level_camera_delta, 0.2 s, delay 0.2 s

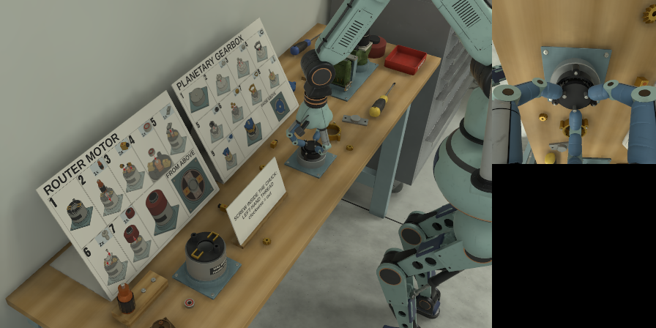R 181 1031 1257, 2 100 2, -50 -1 86, 37, tips 0 -25 133, 22 16 133, -22 16 132. Base. Camera 1086, 0 66 75, 100 0 0

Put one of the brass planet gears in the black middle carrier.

R500495500500500500512t500492501i505501501m495502501 B500500500
